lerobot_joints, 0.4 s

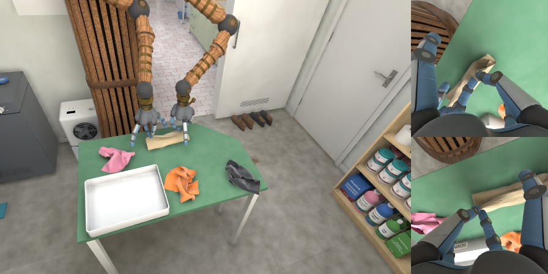R joints -95 68 131 92 -59 -49 -43, 421 122 915, 9 0 -100, 88 46 8, 0, tips 0 -9 182, 116 0 177, 0 8 183, -116 0 177. L joints 72 63 -138 109 43 -62 -35, 418 312 916, 0 0 -100, 11 99 0, 0, tips 0 1 177, 116 0 177, 0 -18 176, -115 0 177. Torso joints 674. Base. Camera 1378 15 1860, -64 30 -70, 34 94 9
{"right_j1.pos": -95.2, "right_j2.pos": 68.1, "right_j3.pos": 130.8, "right_j4.pos": 91.9, "right_j5.pos": -59.0, "right_j6.pos": -48.6, "right_j7.pos": -43.3, "right_grip.pos": 0, "right_thumb_x.pos": 0.0, "right_thumb_y.pos": -9.4, "right_thumb_z.pos": 182.5, "right_index_x.pos": 115.8, "right_index_y.pos": -0.3, "right_index_z.pos": 176.9, "right_middle_x.pos": 0.3, "right_middle_y.pos": 8.0, "right_middle_z.pos": 182.7, "right_ring_x.pos": -115.8, "right_ring_y.pos": 0.1, "right_ring_z.pos": 176.9, "left_j1.pos": 72.3, "left_j2.pos": 63.3, "left_j3.pos": -137.7, "left_j4.pos": 109.2, "left_j5.pos": 42.9, "left_j6.pos": -61.9, "left_j7.pos": -34.7, "left_grip.pos": 0, "left_thumb_x.pos": 0.0, "left_thumb_y.pos": 1.2, "left_thumb_z.pos": 176.7, "left_index_x.pos": 115.8, "left_index_y.pos": 0.4, "left_index_z.pos": 177.1, "left_middle_x.pos": 0.1, "left_middle_y.pos": -18.3, "left_middle_z.pos": 176.3, "left_ring_x.pos": -115.5, "left_ring_y.pos": 0.1, "left_ring_z.pos": 176.8, "t1.pos": 674.0, "forward.pos": 0.0, "left.pos": 0.0, "turn_left.pos": 0.0}

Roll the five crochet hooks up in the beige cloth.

{"right_j1.pos": -95.8, "right_j2.pos": 67.9, "right_j3.pos": 131.2, "right_j4.pos": 92.0, "right_j5.pos": -58.6, "right_j6.pos": -48.4, "right_j7.pos": -43.3, "right_grip.pos": 0, "right_thumb_x.pos": 0.0, "right_thumb_y.pos": 13.2, "right_thumb_z.pos": 169.3, "right_index_x.pos": 115.8, "right_index_y.pos": -0.3, "right_index_z.pos": 176.9, "right_middle_x.pos": 0.0, "right_middle_y.pos": -21.4, "right_middle_z.pos": 164.7, "right_ring_x.pos": -115.6, "right_ring_y.pos": 0.1, "right_ring_z.pos": 177.0, "left_j1.pos": 72.8, "left_j2.pos": 63.2, "left_j3.pos": -138.4, "left_j4.pos": 109.5, "left_j5.pos": 42.2, "left_j6.pos": -61.8, "left_j7.pos": -34.3, "left_grip.pos": 0, "left_thumb_x.pos": 0.0, "left_thumb_y.pos": -11.1, "left_thumb_z.pos": 168.2, "left_index_x.pos": 115.7, "left_index_y.pos": 0.3, "left_index_z.pos": 177.2, "left_middle_x.pos": -0.1, "left_middle_y.pos": -0.1, "left_middle_z.pos": 165.8, "left_ring_x.pos": -115.6, "left_ring_y.pos": 0.1, "left_ring_z.pos": 176.7, "t1.pos": 674.0, "forward.pos": 0.0, "left.pos": 0.0, "turn_left.pos": 0.0}
